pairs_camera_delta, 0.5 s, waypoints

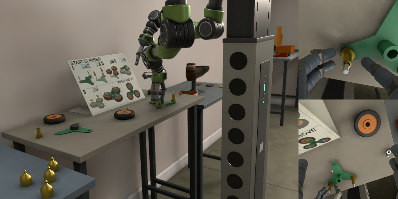R -8 -212 1656, 4 97 24, 81 -17 56, 126, tips 0 -75 146, 12 74 147, -12 74 147. L 49 1 1451, 3 98 20, 49 -19 85, 39, tips 0 29 146, 12 -27 147, -12 -27 147. Base. Camera 398, -4 -97 -24

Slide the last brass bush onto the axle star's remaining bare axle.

R: position x=+0 y=+0 z=+0 rotation rx=+0.0 ry=+0.0 rz=+0.0 | L: position x=-1 y=-24 z=-7 grip=+2 thumb thumb_x=+0 thumb_y=+1 thumb_z=+0 index index_x=+0 index_y=-1 index_z=+0 middle middle_x=+0 middle_y=-1 middle_z=+0 | base forward=+0 left=+0 turn_left=+0.0
